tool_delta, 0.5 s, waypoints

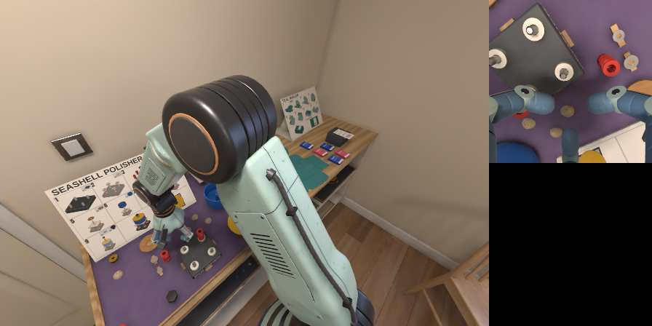R -234 600 327, 0 100 0, -93 0 37, 35, tips 0 -26 132, 22 13 133, -22 13 132. Base. Camera 1571, 0 64 77, 100 0 0

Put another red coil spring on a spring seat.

R548539543500501505501t500500500i500500500m500500500
